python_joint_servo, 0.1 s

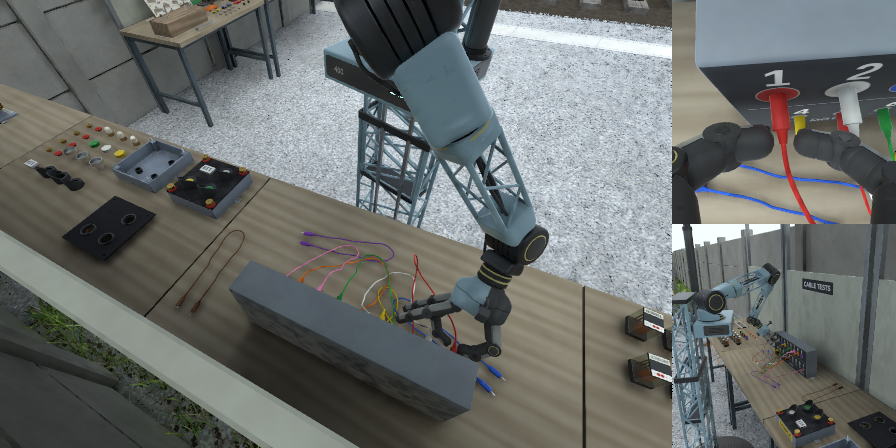R joints -35 72 38 107 60 -63 55, 466 572 148, 61 11 -78, 18 -98 0, 14, tips 0 -20 158, 30 125 157, 0 18 160, -30 124 157. Torso joints 822. Camera 780 546 855, -43 -46 -78, -70 71 -3
arm.servo_j([-0.619, 1.254, 0.658, 1.870, 1.049, -1.099, 0.962])
arm.gripper.move(0.014)
arm.move_thumb(0.000, -0.020, 0.158)
arm.move_index(0.030, 0.125, 0.157)
arm.move_middle(0.000, 0.018, 0.160)
arm.move_ring(-0.030, 0.124, 0.157)
torso.move(0.822)

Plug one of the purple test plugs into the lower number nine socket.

arm.servo_j([-0.602, 1.223, 0.689, 1.902, 1.110, -1.108, 0.982])
arm.gripper.move(0.013)
arm.move_index(0.030, 0.124, 0.157)
arm.move_middle(0.000, 0.017, 0.160)
